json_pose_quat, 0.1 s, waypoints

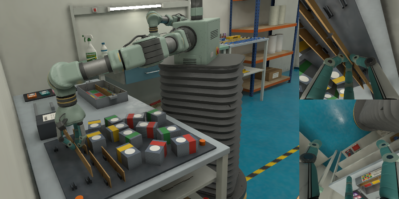R 384 -202 199, 0 0 -100, 10 100 0, 142, tips 0 -82 147, 71 41 147, -71 41 147. L 200 777 75, 0 0 -100, 51 86 0, 0, tips 0 9 147, 5 -4 146, -5 -4 146. Base. Camera -382 1279 478, 46 -82 -34, -88 -47 -8
{"right": {"position": [0.384, -0.202, 0.199], "rotation": [0.001, 0.048, 0.999, 0.002], "gripper": 0.142, "thumb": [0.000, -0.082, 0.147], "index": [0.071, 0.041, 0.147], "middle": [-0.071, 0.041, 0.147]}, "left": {"position": [0.200, 0.777, 0.075], "rotation": [0.002, 0.265, 0.964, 0.000], "gripper": 0.000, "thumb": [0.000, 0.009, 0.147], "index": [0.005, -0.004, 0.146], "middle": [-0.005, -0.004, 0.146]}, "base": [0.000, 0.000, 0.000]}

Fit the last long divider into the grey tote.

{"right": {"position": [0.384, -0.203, 0.199], "rotation": [0.000, 0.044, 0.999, 0.001]}, "left": {"position": [0.232, 0.737, 0.110], "rotation": [0.000, 0.273, 0.962, 0.000], "gripper": 0.014, "thumb": [0.000, -0.009, 0.135], "index": [-0.015, 0.009, 0.130], "middle": [0.016, 0.010, 0.130]}, "base": [0.000, 0.000, -0.001]}
